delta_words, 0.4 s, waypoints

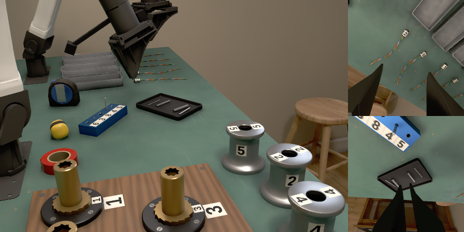R -106 233 780, 39 92 7, -45 12 88, 14. L -101 195 1038, 2 100 0, -70 1 72, 75. Camera 329, -1 40 92, 100 3 0

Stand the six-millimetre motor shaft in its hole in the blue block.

R right 57 down 23 away 31 tipnear 10 ccw 12 tipleft 22 L right 0 tipaway 0
